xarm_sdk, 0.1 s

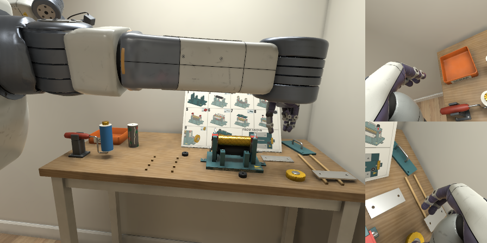R 330 -777 144, -11 -2 -99, 22 -98 0, 54, tips 15 13 124, 23 82 126, 6 81 125, -10 40 66, -21 39 60. L 511 -97 306, 0 0 -100, -100 0 0, 96, tips 15 12 123, 21 -106 124, 4 -106 125, -13 -107 122, -28 -104 102. Base. Camera -299 -344 335, 96 -16 -24, -16 -99 1
right.set_servo_cartesian([330.0, -777.5, 143.6, -179.7, 6.2, 12.8])
right.set_gripper_position(474)
right.move_thumb(15.1, 12.6, 124.4)
right.move_index(23.3, 81.5, 125.7)
right.move_middle(5.9, 80.8, 124.8)
right.move_ring(-9.9, 40.1, 65.8)
right.move_little(-21.5, 38.9, 59.6)
left.set_servo_cartesian([511.3, -97.3, 306.0, 180.0, 0.0, -90.0])
left.set_gripper_position(850)
left.move_thumb(15.0, 12.0, 123.1)
left.move_index(21.1, -105.6, 124.2)
left.move_middle(4.0, -106.2, 125.3)
left.move_ring(-12.6, -106.9, 121.5)
left.move_little(-28.2, -104.4, 102.2)
base.move(0.0, 0.0, 0.0)

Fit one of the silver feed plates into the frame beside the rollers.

right.set_servo_cartesian([307.8, -808.0, 126.7, -180.7, 7.3, 28.0])
right.set_gripper_position(472)
right.move_thumb(15.0, 12.9, 124.4)
right.move_index(23.2, 82.1, 125.0)
right.move_middle(5.8, 81.7, 125.2)
right.move_ring(-9.9, 40.1, 66.0)
right.move_little(-21.0, 39.2, 59.7)
left.set_servo_cartesian([511.7, -97.1, 305.8, 180.0, 0.0, -90.0])
